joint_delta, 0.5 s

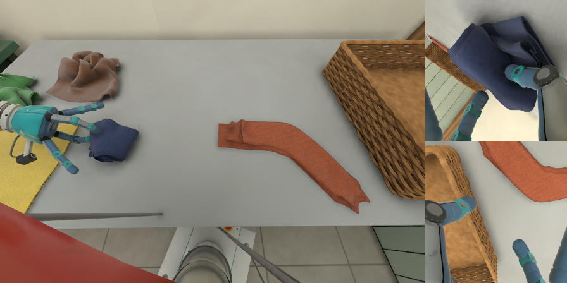R joints 65 60 -66 115 82 -87 16, 403 -237 259, 0 -1 -100, 62 78 0, 60, tips 0 -37 124, 96 0 109, 0 36 123, -92 0 112. L joints -21 66 -28 95 140 -41 -119, 227 372 53, 33 -76 -56, -23 51 -83, 30, tips 0 22 124, 94 0 110, 0 -22 124, -94 0 110. Torso joints 577. Base. Head 20 60. Camera 138 23 374, 47 17 -87, 34 -94 0

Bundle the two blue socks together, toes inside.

R500500500500500500500499i500500500m500500500r496500496 L469546520530497516518512t500506500i503500499m500494500r499500498 B500500500 E500500
